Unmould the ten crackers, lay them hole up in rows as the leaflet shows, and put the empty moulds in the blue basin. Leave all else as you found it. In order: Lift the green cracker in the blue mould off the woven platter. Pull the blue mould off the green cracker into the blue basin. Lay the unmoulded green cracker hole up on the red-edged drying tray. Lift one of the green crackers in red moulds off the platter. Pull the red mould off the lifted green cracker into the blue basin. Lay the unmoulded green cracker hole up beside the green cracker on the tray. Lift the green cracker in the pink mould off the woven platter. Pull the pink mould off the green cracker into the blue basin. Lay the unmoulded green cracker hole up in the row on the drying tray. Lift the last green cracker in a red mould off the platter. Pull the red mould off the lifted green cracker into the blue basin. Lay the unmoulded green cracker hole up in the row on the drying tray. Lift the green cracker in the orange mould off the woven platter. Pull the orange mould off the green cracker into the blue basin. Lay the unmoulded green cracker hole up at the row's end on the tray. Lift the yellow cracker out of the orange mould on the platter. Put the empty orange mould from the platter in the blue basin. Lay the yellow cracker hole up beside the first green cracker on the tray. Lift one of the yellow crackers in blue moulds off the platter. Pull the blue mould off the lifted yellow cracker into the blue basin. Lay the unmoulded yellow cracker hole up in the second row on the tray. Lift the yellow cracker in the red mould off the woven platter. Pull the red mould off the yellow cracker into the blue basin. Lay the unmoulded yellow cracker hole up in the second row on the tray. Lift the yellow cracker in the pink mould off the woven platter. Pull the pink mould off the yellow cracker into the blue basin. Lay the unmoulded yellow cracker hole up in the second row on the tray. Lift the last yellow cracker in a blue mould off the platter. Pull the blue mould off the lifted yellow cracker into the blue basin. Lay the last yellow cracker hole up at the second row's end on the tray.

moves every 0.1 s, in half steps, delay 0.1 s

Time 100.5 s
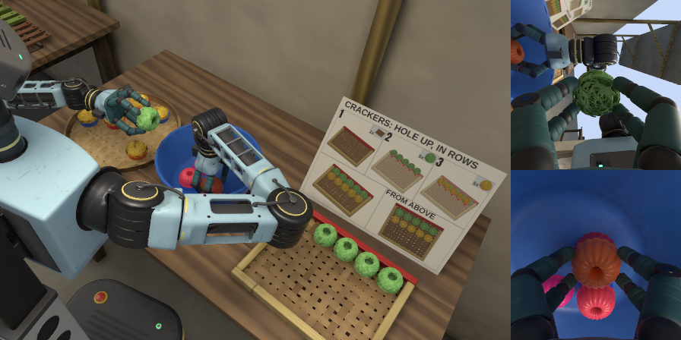C548 R486712426499600500454500411049t519467631i519533631m481533631r481468631e527657361 L443667440589492454493400504038t519527630i519472631m481472631r481529631e319670451

R494426498514500527500
R490428499519500537500
R488434499521500543500
R488436501521500544500
R482440501522500546500
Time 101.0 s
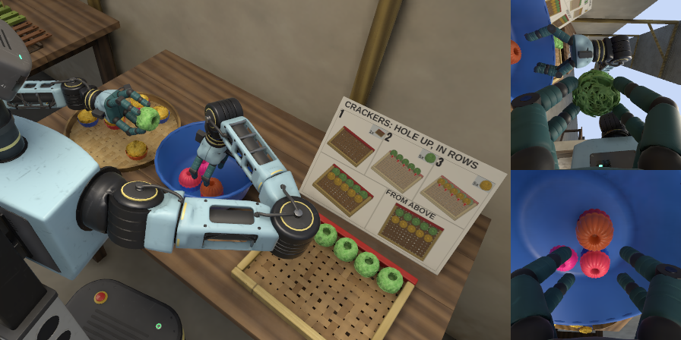C548 R484697426478597512454500411054t519465631i519535631m481535631r481465631e529652352 L443667440589492454493400504038t519527630i519472631m481472631r481529631e319670451

R476444504524500546500
R468448504524500546500
R462452507524500546500
R458454507524500546500
R456456507524500546500
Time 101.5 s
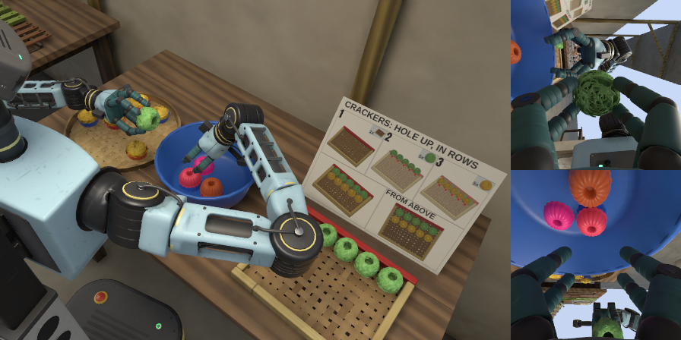C548 R477686428448581527455500411054t519465631i519535631m481535631r481465631e528648341 L443667439589492454493400504038t519527630i519472631m481472631r481529631e319670451

R456456507524500546500
R456456507524500546500
R454456507524500546500
R454456507524500546500
R454456507524500546500
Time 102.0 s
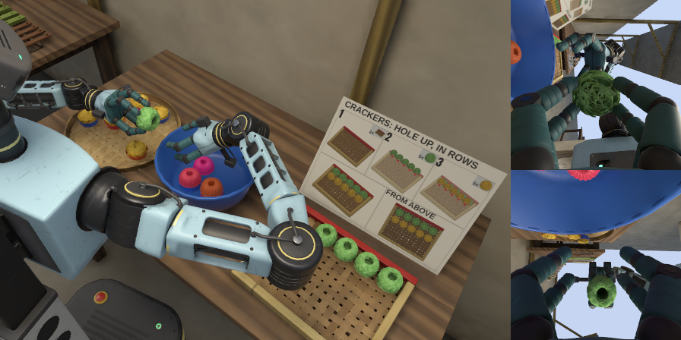C548 R468676430425554538455500411054t519465631i519535631m481535631r481465631e527647335 L443667440589492454493400504038t519527630i519472631m481472631r481529631e319670451

R454458507522500546500
R455460509522500546500 Lt499493499i501512497m501513497r501486497
R455466509521500544500 Li501512497m501513497r501486497
R459476511519500539500 Li501512497m501513497r501487497
R467488511516502529500 Li501512497m501513497r501487497
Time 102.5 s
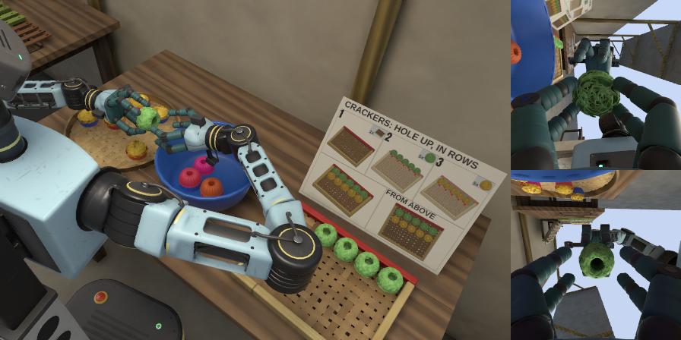C548 R458667432413521544455500411054t519465631i519535631m481535631r481465631e527648334 L443667440589492454493400504038t519527631i519472631m481472631r481529631e319670451

R479496508509502517500
hold
hold
R498498498
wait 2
R477500510t499505500i500495500m500495500r500505500
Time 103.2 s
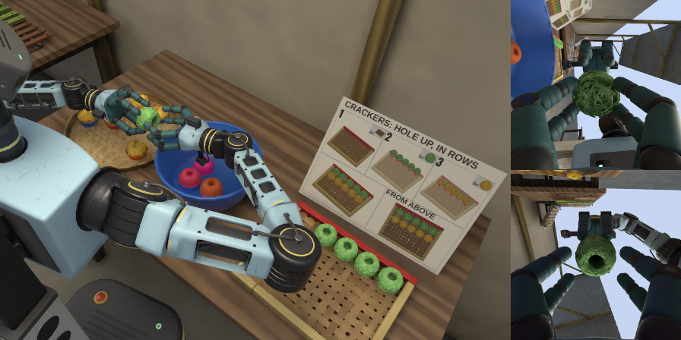C548 R454666434411509546454500411054t519465631i519535631m481535631r481465631e527651336 L443667440589492454493400504038t519527631i519472631m481472631r481529631e319670451

R459502517
R459502517t500505500i500495500m500495500r500505500e503520536
Rt500504500i500495500m500495500r500505500e502508522
R490500503502500500500t500504500i500495500m500495500r500505500
Rt500499500i500495500m500495500r500505500
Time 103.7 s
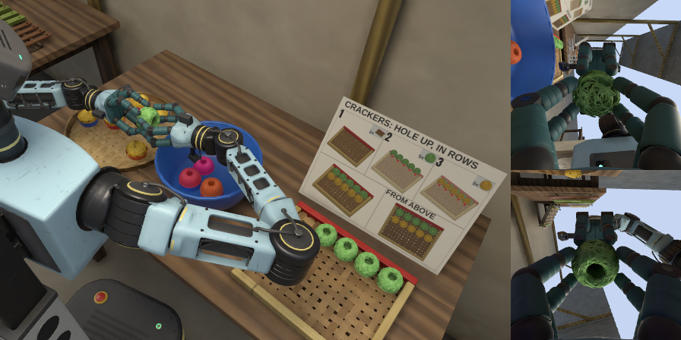C548 R449666437411509546454500411043t519471631i519530631m481530631r481470631e528654341 L443667440589492454493400504038t519527631i519472631m481472631r481529631e319670451

Rt500499500i500499500m500495500r500505500
Rt500503500i500496499m500497499r500504499
Rt500507499i500491498m500493498r500509498
Rt500510498i500486496m500488497r500514496
Rt500508498i500488497m500490497r500511497
Rt500505499i500491498m500492498r500509498
Lt500496500i500506499m500507499r500493499
Lt500499500i500499500m500500501r500499500
R504498496 L492500501t500502500i500498500m500498500r500502500
R515500489498500498500 L484500505502500502500t500504500i500496500m500496500r500504500
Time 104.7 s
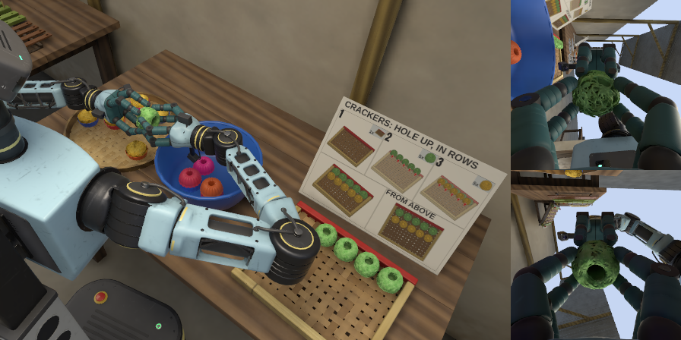C548 R449666437411509546454500411038t519473631i519527631m481526631r481474631e528654341 L443667440589492454493400504040t519528631i519471631m481471632r481530631e319670451

R537504481493500492500 L475500510507500510500t500511500i500490500m500490499r500511500
R562512471489502483500 L467500515514502521500t500511500i500490500m500490500
R584518466482504473500 L463500517520504531500r500507500
R597524462479504465500t500506499i500490498m500491498r500510498 L465502519523504536500
R603526462477506464500t500507499i500488497m500490498r500511497 L471506516525504540500
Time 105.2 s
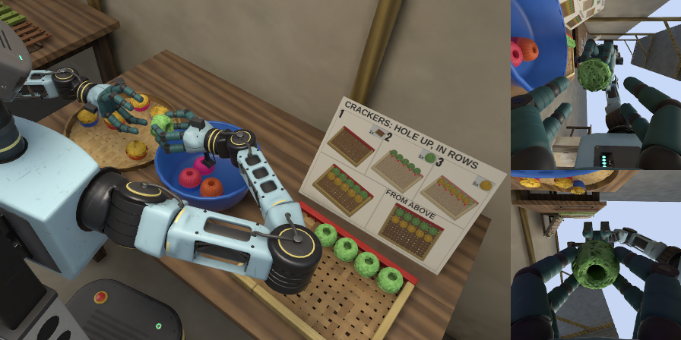C548 R460668432414521546453499412038t519473631i519527631m481526631r481474631e527649334 L437667442588506453505400496062t519540631i519461631m481461631r481540631e315664451

R605528462475504462500t500508498i500487496m500488497r500513496 L479514514527504542500
R605530462475506462500 L487522513527504542500e513442519
R605530462475504462500i500487497r500512497 L493528513527504542500
R605530462475506462500 L497532512527504542500
R605530462475506462500 L497534512527504542500
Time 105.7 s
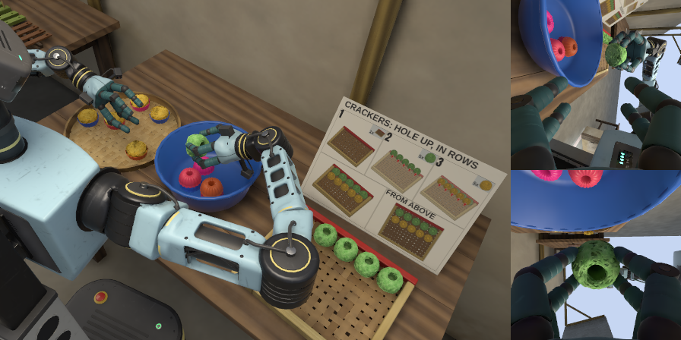C548 R482675424425550543449497414037t519474630i519527631m481526631r481474631e524641325 L434672446580540455533408477063t519540631i519460631m481460631r481540631e314651454

R603530462475506462500 L497534510527504542500
R603530462475504462500 L497532510527504542500
R603530462475504462500 L499532510527504542500
R603530462473506462500 L499534510527504542500
R603530462475506462500 L499534510527504542500
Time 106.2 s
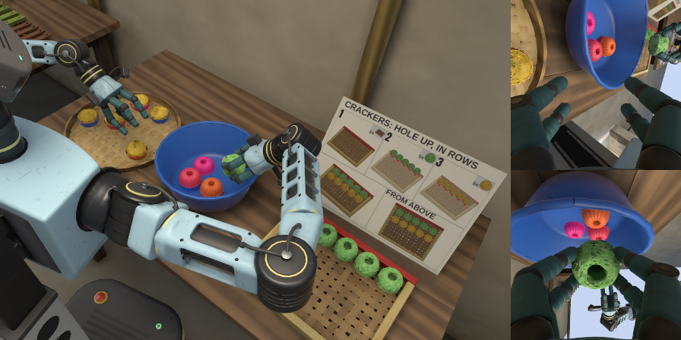C548 R505682416443575534445496417037t519474630i519527631m481526631r481474631e523638322 L433680448562570464557428459063t519540631i519460631m481460631r481540631e322643459

R604530464475506460500 L499534508527504542500e564458521
R604530464475506460500e505510512 L497534508527504542500e568456519
R604530464475506460500 L497536508527504542500
R604532464475506462500 L497536508527504542500
R601532462475506462500 L499536510527504542500
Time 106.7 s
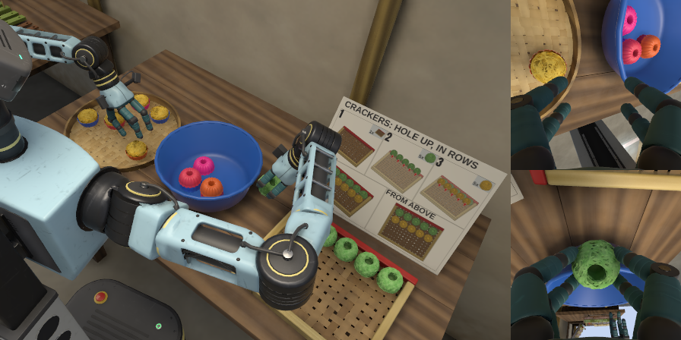C548 R527689408467592521440497420037t519474630i519527631m481526631r481474631e523638323 L433689451536591478573458446063t519540631i519460631m481460631r481540631e335635463

R600534464475504462500 L493544515527506542500
R596538467475504460500 L484558523527506542500
R578544472477504464500 L476568530525504538500
R551550482480504469500 L472568532520502531500
R525544490486504477500 L476552526514502521500
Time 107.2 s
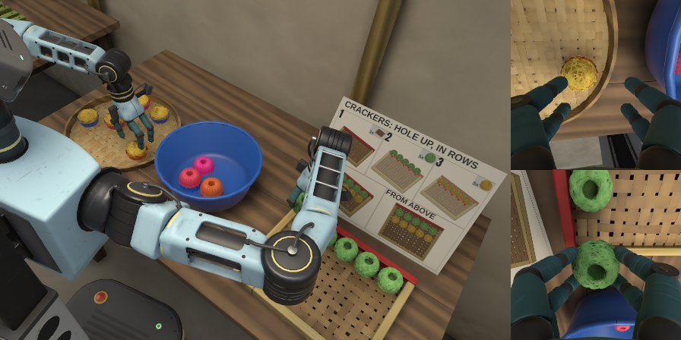C548 R548698401492600505437499422037t519474630i519527631m481526631r481474631e525640326 L430700456507600495578492439063t519540631i519460631m481460631r481540631e350631465

L485530513
R500510498t499505499i501489497m501490498r501510498 L492512505
Rt499504499i501491498m501492498r501508498
Ri501491498m501492498r501508498
Ri501491498m501492498r501508498
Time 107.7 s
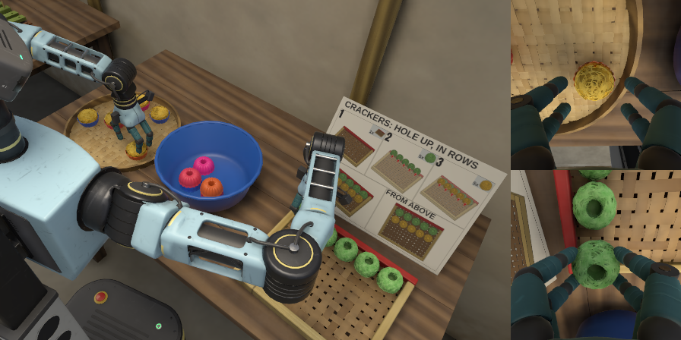C548 R550702400500600500436500423037t518473630i519527631m481526631r481474631e525642327 L428706458500600500578500438063t519540631i519460631m481460631r481540631e353632465

R498500500i501491498m501492498r501508498 L498500500t500495500i500505500m500504500r500495500
R498512498 L496514502
R498526498 L494528506t500495500i500505500m500505500r500495500
R498540498 L493540509t500495500i500505500m500505500r500495500e504512502
R498548500 L494542506t500495500i500505500m500505500r500495500
R498540500 L496532502t500495500i500505500m500505500r500495500
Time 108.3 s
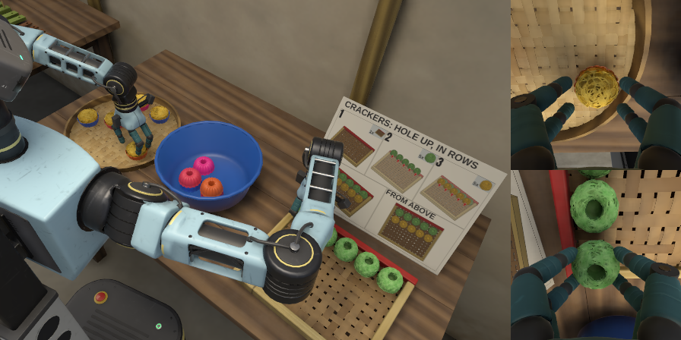C548 R550707400500600500436500423037t518473630i519527631m481526631r481474631e525642328 L427710460500600500578500438051t519533631i519466631m481465631r481534631e354633465

R498528498 Lt500495500i500505500m500505500r500495500
R498516498 Lt500495500i500505500m500505500r500501500
R496512498 Lt500495500i500505500m500506500r500501500
R496510500 Lt500501500i500499500m500506500r500502500
R498508500 Lt500498499i500503499m500504499r500495499
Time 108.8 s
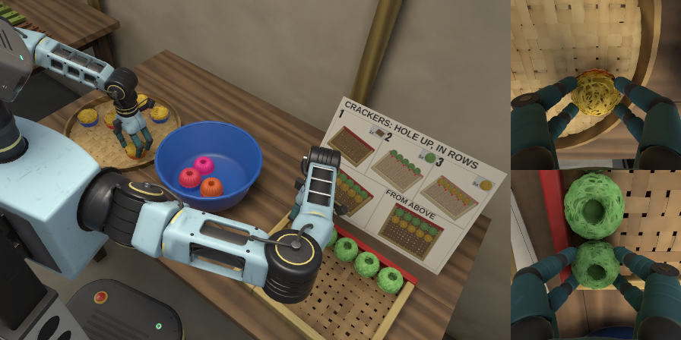C548 R550713400500600500436500423037t518473630i519527631m481526631r481474631e526644328 L427713460500600500578500438039t519528631i519472631m481471632r481532631e354634465

Lt500494498i500508498m500508497r500490498
Lt500490498i500513497m500512497r500485497
Lt500490498i500513497m500513497r500488498
hold
Lt500495499i500508499m500509498r500494499
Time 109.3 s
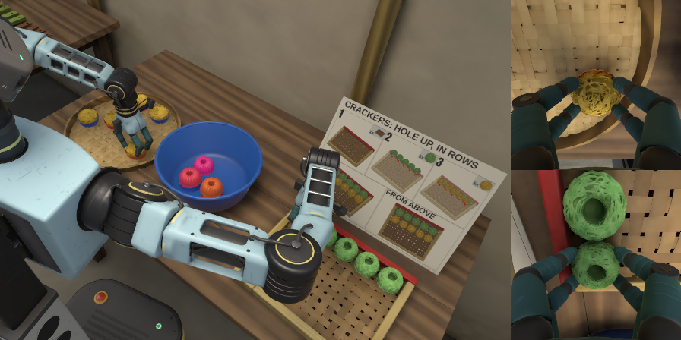C548 R550714400500600500436500423037t518473630i519527631m481526631r481474631e526644329 L427713460500600500578500438036t519526630i519474630m481473631r481528631e354635465

hold
hold
Li500508498
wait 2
Ri501492498r501508498 L498496498
Rt500502499i500496499m500496499r500504499 L496484498500500498500
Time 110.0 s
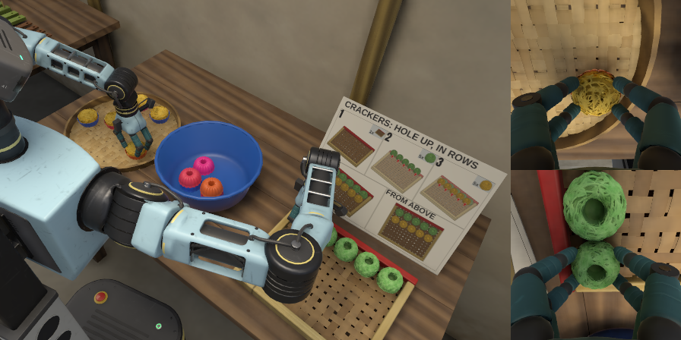C548 R550714400500600500436500423037t518473630i519527631m481526631r481474631e526644329 L427713460500600500578500438036t519526631i519474631m481473631r481528631e354634465

R498494498t500499500i500501500m500501500r500499500 L498466498498500494500
R498486498t500498500i500502500m500502500r500498500 L498442496491498485500
R496474498502500502500t500496500i500504500m500504500r500496500 L502424494484498475500
R488448501507498512500t500491500i500509500m500509500r500491500 L507428487479496467500
R476426506514496521500t500493500 L512442479477496462500t499493499i500510498m500511498r500491499
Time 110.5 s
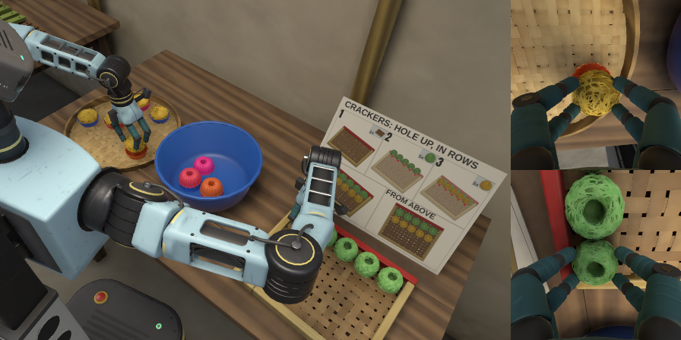C548 R550712400499600501436500423044t519469630i519530631m481529631r481471631e525643328 L428704459509599494578489439036t519526631i519474631m481473631r481528631e349633465

R451422516520494531500t500496501 L516456475475496460500t499492498i500511497m500512497r500490498
R424432524525494536500i500502500 L518462473473496458500i500512497m500513497r500489498
R400444532525494540500 L516462473473496458500
R388450537527494542500 L514460475473494458500
R382452537527494544500 L508458477473494458500
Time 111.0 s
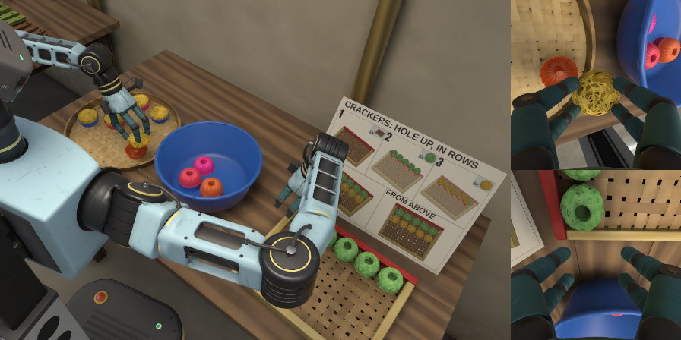C548 R537698405477596515439498421056t519464631i519536631m481536631r481464631e524639324 L432694453538590477572456446036t519526631i519474631m481473631r481528631e336637464

R382454537527494544500 L506456479473496458500
R382454537527494544500 L503454482473496458500
R382454537527494544500 L503454484473496456500
R380456537527494544500 L503454484473496456500
R380456537527494544500 L503454484473496458500e458528479
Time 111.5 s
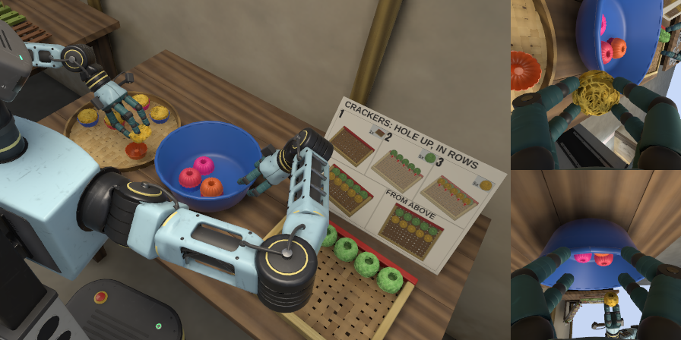C548 R512688413449580531444496417056t519464631i519536631m481536631r481464631e523637322 L434684449563568463555427460036t519526631i519474631m481473631r481528631e324643460

R381456539527494544500 L503454482473496458500
R383456539527494544500 L503454482473496458500
R381456539527494544500 L503454482473494458500
R381456539527494544500 L503454482473494458500
R380456537529494544500 L506458479473496458500
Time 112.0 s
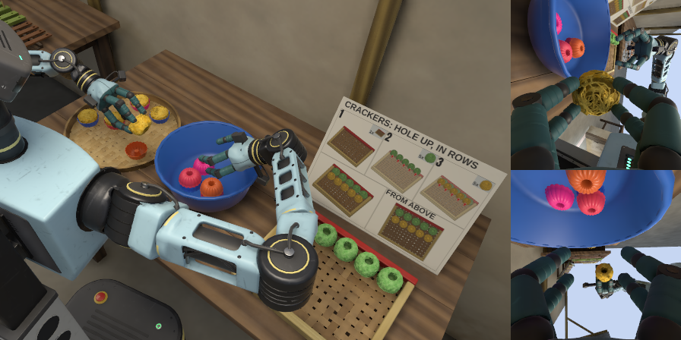C548 R487678422426554541449496414056t519464631i519536631m481536631r481464631e523639323 L436674445581538455531408478036t519526631i519474631m481473631r481528631e317650456

R380458537527496544500 L512462479473496456500
R381458539527496542500 L522474478473496456500
R385460539527496542500 L532486477475496458500
R400466534523496536500 L533494479477496464500
R422472526518496529500 L529498482482496471500
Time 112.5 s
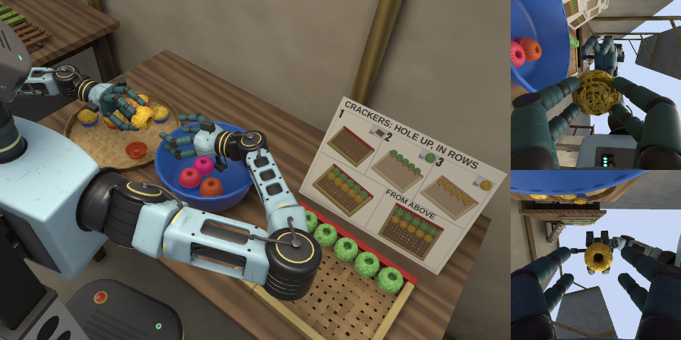C548 R462669431413521545454499411056t519464631i519536631m481536631r481464631e526645330 L440667441588503453502400497036t519526631i519474631m481473631r481528631e316662453

R453482516511498517500
Lt500495499i500508498m500508498r500494498
hold
L500500498500500498500
hold
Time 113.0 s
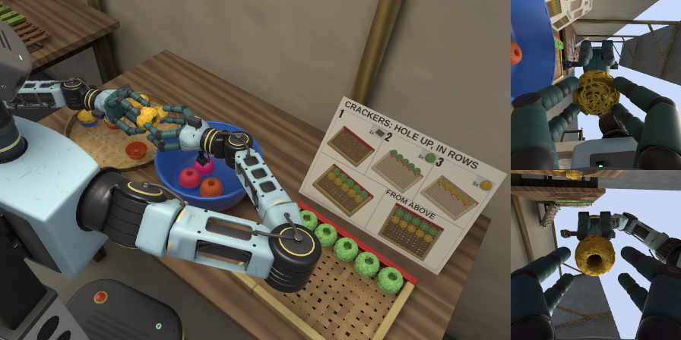C548 R455665433411509545455500411056t519464631i519536631m481536631r481464631e527651336 L443667440589492455493400504036t519526631i519474631m481473631r481528630e319670451

R498500500
hold
R486500505t500505500i500495500m500495500r500505500e503502512
R465502517
R457504521t500505500i500495500r500505500 L498498498
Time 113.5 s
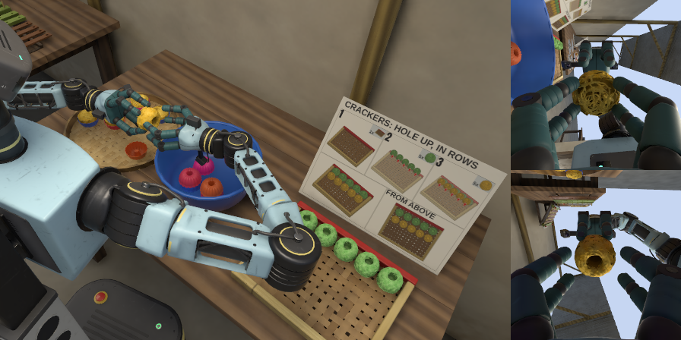C548 R454666434411509545455500411052t519466631i519534631m481534631r481466631e527651337 L443667440589491455492400504036t519526631i519474631m481473631r481528630e319670451

R467504517t500505500i500495500m500495500r500505500
Rt500505500i500495500m500495500r500505500
Rt500505500i500495500r500505500
Rt500500499i500495500m500501500r500505500
Rt500502500i500498500m500497500r500502500
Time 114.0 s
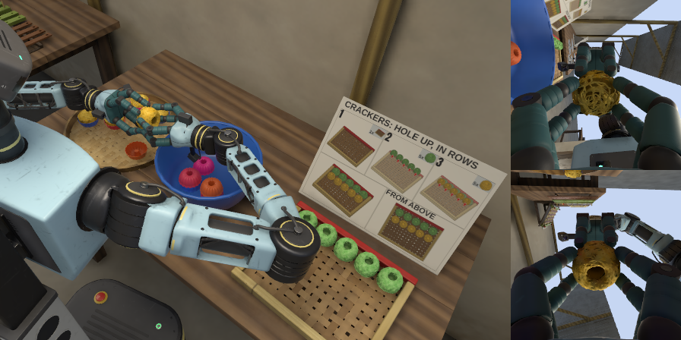C548 R449666437411509545455500411040t519472631i519529631m481530631r481472631e528654342 L443667440589491455492400504036t519526631i519474631m481473631r481528630e319670451

Rt500506499i500493499m500492499r500507499
Rt500509498i500488497m500486497r500512497
Rt500509498i500486497m500486497r500513497
Rm500486497
Ri500487497 Lt500496499i500506498m500507498r500495499
Rr500513497 Lt500498500i500502500m500502500r500498500
R500498498 L496500498t500501500i500499500m500499500r500501500
R509500491 L488500503500500502500t500503500i500497500m500497500r500503500
R525500484498500496500 L480500506502500506500t500505500i500495500m500495500r500505500
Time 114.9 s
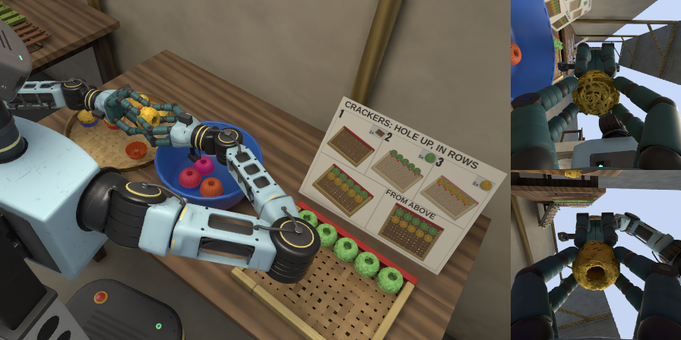C548 R449666437411509545455500411037t519474631i519527631m481528631r481473631e528654342 L443667440589491455492400504039t519528631i519472631m481471631r481529630e319670451

R554506466493502490500 L475500510507500514500t500512500i500487500m500488500r500512500
R580512450489502481500 L471500510510500521500i500489500m500490500r500509500
R599518436486504475500 L471500512514500529500
R609520427484504471500 L473498512515500533500i500497500r500502500
R613522425482504471500 L475498514517500535500
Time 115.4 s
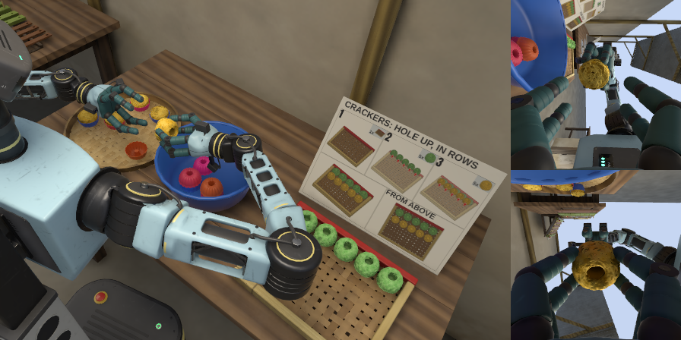C548 R463669428414521546453499412037t519474631i519527631m481528631r481473631e526646331 L438667442589506455505400498063t519540631i519461631m481461631r481539630e314663451

R614522423480504471500 L477500514517498535500
R614522423480502469500 L479506514517498537500
R614522423480502469500 L483510515517498537500e503446510
R615522425480502469500e469464456 L487512517517500537500
R615522425480504469500e471472464 L491514519517500535500
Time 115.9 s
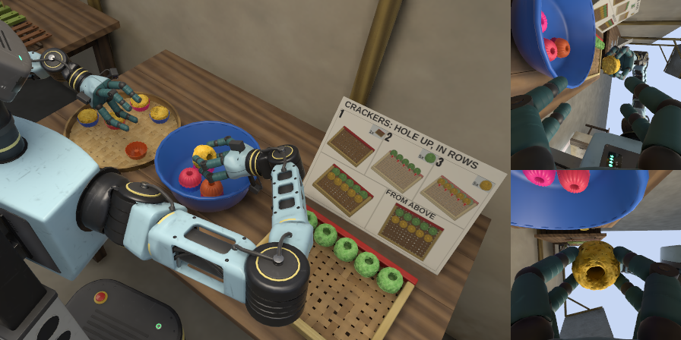C548 R487674412422545544450497414037t519474631i519527631m481528631r481473631e519633316 L434669445584533458530406486063t519540631i519460631m481460631r481539631e312651453

R615522425480504469500 L491514519517498535500
R614522423480504469500 L491514517517498535500
R612524423480502469500 L489514517517498537500
R612524423480504469500 L489516517517500537500
R613524425480504469500 L491516519517500537500
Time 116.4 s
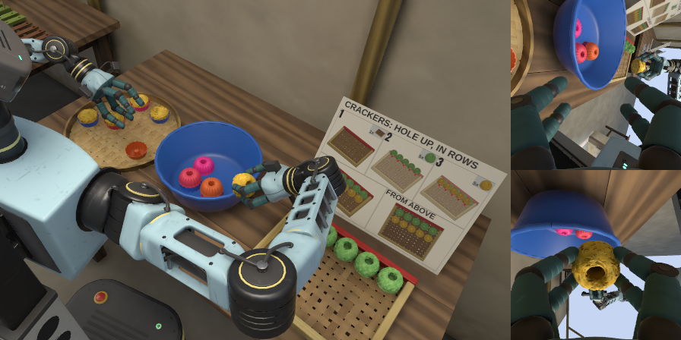C548 R512680397435566538446496416037t519474631i519527631m481528631r481473631e513627310 L432673449573558464553419476063t519540631i519460631m481460631r481539631e316643456

R615524425480504469500 L491516519519498535500
R615522425480504469500 L491514517519498535500
R612522423480504469500 L491514517517498535500
R612522423479504467500 L491514517517498535500
R613524425479504467500 L491516517517498537500e545462515
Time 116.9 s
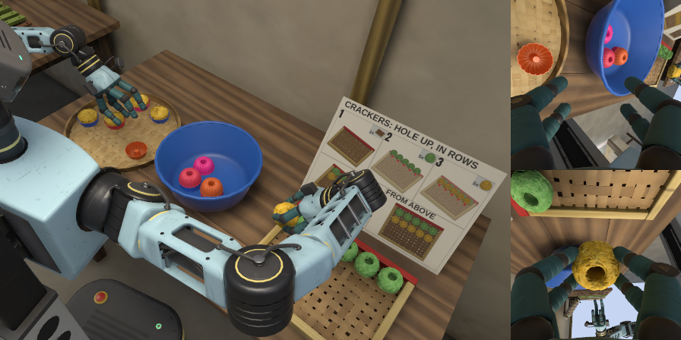C548 R536685381451582530443496418037t519474631i519527631m481528631r481473631e512624309 L430677454555579473572438468063t519540631i519460631m481460631r481539631e322637459

R613524425477504468500 L489516517517500537500e545462513
R613524425478504470500 L489516517517500537500
R613524425480504469500 L491516517517498535500
R613524425480504469500 L491520517517498535500
R613524425479504467500 L493536515517498535500
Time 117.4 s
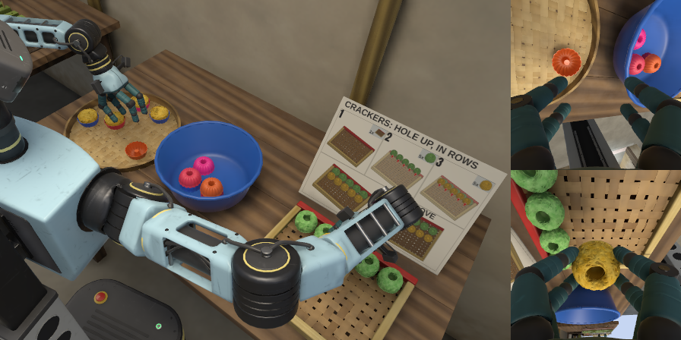C548 R561690365471594518440497420037t519474631i519527631m481528631r481473631e514624312 L428681458533593484585463462063t519540631i519460631m481460631r481539631e332630462

R613524425479504467500 L495558510517500535500
R609530427479504467500 L496590506517500535500
R599536434479504467500 L498612500517500535500
R571544452482504473500 L500612498516500529500e573516510
R544546471486502477500e509516507 L500592498514500523500
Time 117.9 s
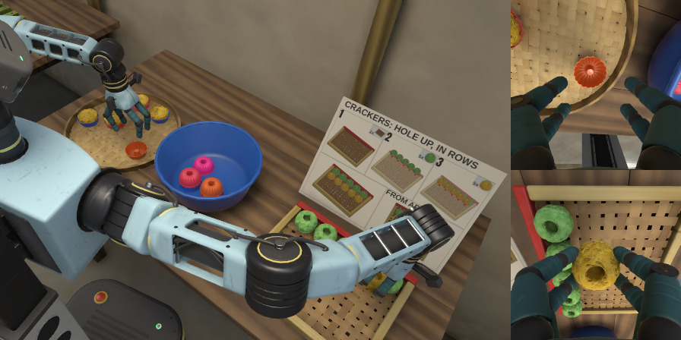C548 R584697350492600505437499422036t519474631i519527631m481528631r481473631e518628317 L427697460508600495591491460063t519540631i519460631m481460631r481539631e345629464

R519534485e504512502 L498556498
R506518494495500492500
R498504498498500496500 L496506498
hold
hold
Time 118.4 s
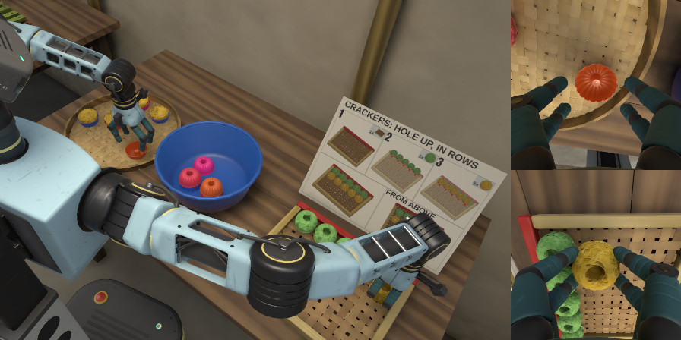C548 R588702348500600500436500423036t519474631i519527631m481528631r481473631e519630318 L427707460500600500592500460063t519540631i519460631m481460631r481539631e353631465

hold
L498506498500490500500t500495500i500505500m500505500r500494500
L498512500500482500500
L496522500500468500500t500495500i500505500m500505500
L496530500500460500500t500495500i500505500m500505500r500495500
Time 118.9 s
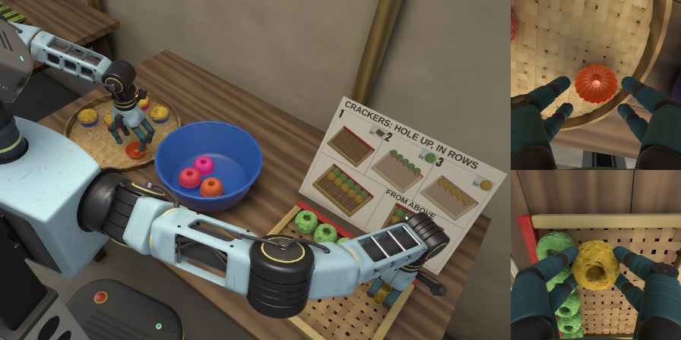C548 R588703348500600500436500423036t519474631i519527631m481528631r481473631e519630318 L427708460500600500594500466056t519536631i519464631m481464631r481535631e353632465

L496536500500454500500t500495500i500505500m500505500r500495500
L496536500500454500500t500495500i500505500m500505500
R498498498 L496534498500464500500t500495500i500505500m500505500r500495500
L496528498500476500500t500495500i500505500m500505500r500496500
L496522498t499500500i500505500m500501500r500496501
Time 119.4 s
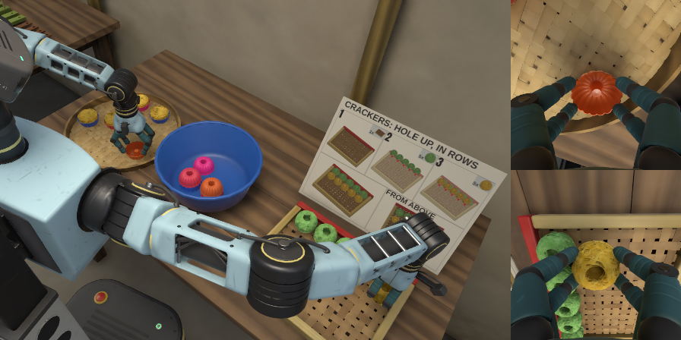C548 R588703348500600500436500423036t519474631i519527631m481528631r481473631e519630318 L427715460500600500600500495043t519529631i519470631m481469631r481529630e354634465

Li500499500r500496501
Lt500501500i500499500
Lm500501500
hold
Lt500498500i500504499m500505499r500498500
L496516500502500502500t500494499i500510498m500510498r500493499
hold
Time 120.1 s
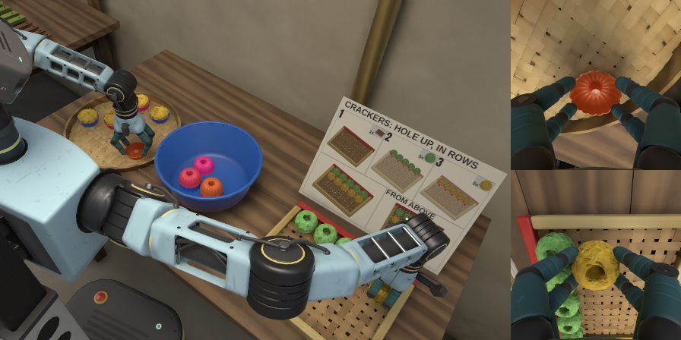C548 R588703347500600500436500423036t519474631i519527631m481528631r481473631e519630318 L427715460501600500600499498043t519529631i519470631m481468631r481528630e354635466

Rt499507499i501487496m501487497r501513496 Li500508499
Lr500493500
Ri501488497m501487497r501513497 L496510500t500498500i500505500m500506500r500495500
Ri501488497m501487497r501513497 L496500500t500505501i500498501m500500501r500502501
L496496500t500511501i500491501m500492501r500510502
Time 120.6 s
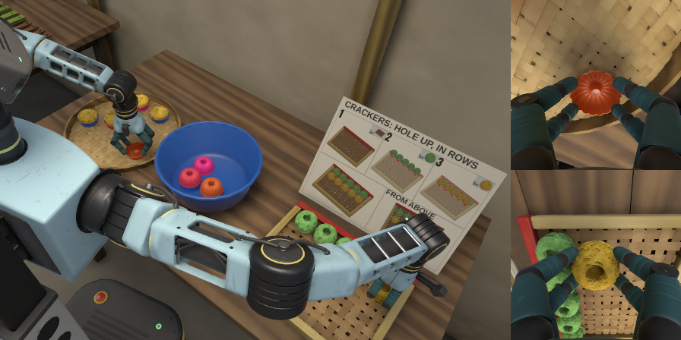C548 R588703347500600500436500423036t518474631i519526631m481528631r481473631e519630318 L427715460501600500600499499039t519527630i519472630m481470630r481528630e354635466

L496496500t500512501i500489501m500490501r500512502
L498496500t500511500i500489500m500490500r500513501
L498496498t500505500i500494500m500495500r500509500
L498502498t500501500r500503500
L498514498r500500499
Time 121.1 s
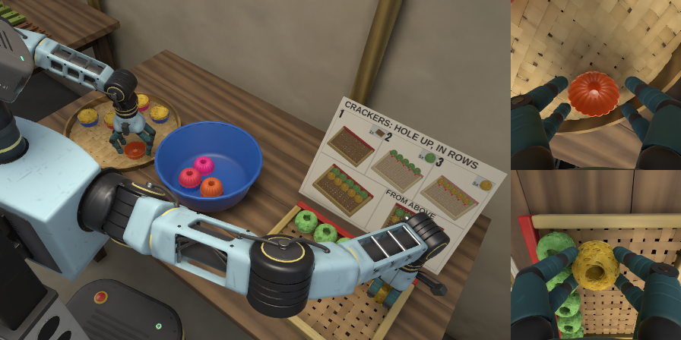C548 R588703348500600500436500423036t518474631i519526631m481528631r481473631e519630318 L426715460500600500600500498064t519541631i519460631m481460631r481542631e354635465

L498518498r500498500
L498514498
hold
hold
L498500500
